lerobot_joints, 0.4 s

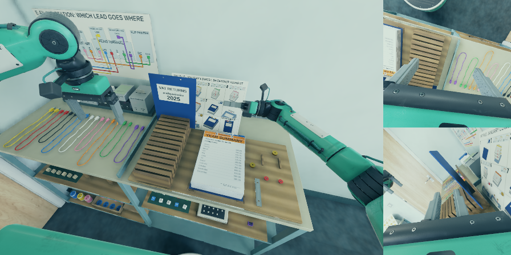R joints 61 31 -65 68 -26 52 -59, 728 -48 259, 9 100 0, 84 -8 -54, 25. L joints 115 69 -94 124 109 -101 57, 435 324 379, 0 0 -100, 0 100 0, 110. Torso joints 705. Base. Camera 136 14 679, 70 11 -70, 16 -99 0
{"right_j1.pos": 60.6, "right_j2.pos": 30.6, "right_j3.pos": -64.7, "right_j4.pos": 68.2, "right_j5.pos": -25.8, "right_j6.pos": 52.3, "right_j7.pos": -58.7, "right_grip.pos": 23, "left_j1.pos": 114.9, "left_j2.pos": 69.0, "left_j3.pos": -93.6, "left_j4.pos": 124.5, "left_j5.pos": 108.6, "left_j6.pos": -101.0, "left_j7.pos": 57.0, "left_grip.pos": 100, "t1.pos": 705.0, "forward.pos": 0.0, "left.pos": 0.0, "turn_left.pos": 0.0}

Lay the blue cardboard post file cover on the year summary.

{"right_j1.pos": 63.6, "right_j2.pos": 24.9, "right_j3.pos": -62.5, "right_j4.pos": 67.2, "right_j5.pos": -31.4, "right_j6.pos": 49.3, "right_j7.pos": -69.3, "right_grip.pos": 23, "left_j1.pos": 114.9, "left_j2.pos": 69.1, "left_j3.pos": -93.6, "left_j4.pos": 124.5, "left_j5.pos": 108.6, "left_j6.pos": -101.0, "left_j7.pos": 57.0, "left_grip.pos": 100, "t1.pos": 705.0, "forward.pos": 0.1, "left.pos": -0.1, "turn_left.pos": 0.0}
